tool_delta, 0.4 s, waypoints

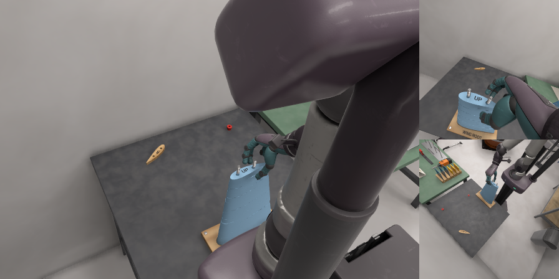R 149 704 604, -31 94 -14, -41 0 91, 41, tips 15 19 124, 24 75 125, 7 75 125, -10 41 61, -21 39 56. Base. Camera 1041, 3 71 71, 100 -4 0

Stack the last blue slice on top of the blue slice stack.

R492515486501499499501t500499500i500500500m500501500r500499503l500500504 B500500500
